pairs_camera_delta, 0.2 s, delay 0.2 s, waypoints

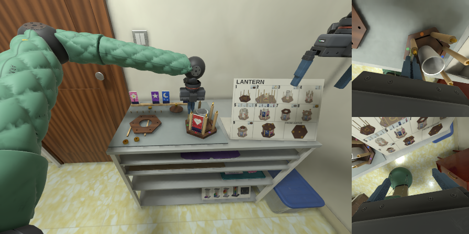R 431 -104 355, 0 81 58, 99 9 -14, 110. L 75 -29 597, 0 81 59, 100 -2 2, 3. Base. Camera 446, 0 -81 -59

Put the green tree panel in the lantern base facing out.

R: position x=-1 y=+0 z=+0 rotation rx=+0.0 ry=+0.0 rz=-0.1 | L: position x=+0 y=+0 z=+0 rotation rx=+0.0 ry=-0.6 rz=-0.4 grip=+5 | base forward=-1 left=+0 turn_left=+0.0
